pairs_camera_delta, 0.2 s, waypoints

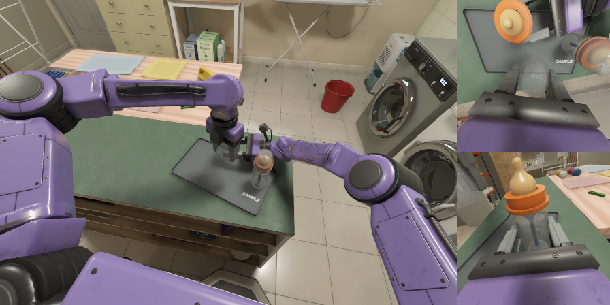R -4 -19 713, -98 -3 21, 15 -78 60, 54. L -11 -3 591, 0 62 79, 79 48 -38, 55. Base. Camera 619, 0 -61 -79

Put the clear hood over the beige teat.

R: position x=+0 y=+0 z=+0 grip=-5 | L: position x=+5 y=-65 z=-4 rotation rx=+0.1 ry=+0.0 rz=+0.0 grip=-6 | base forward=+0 left=+0 turn_left=+0.0
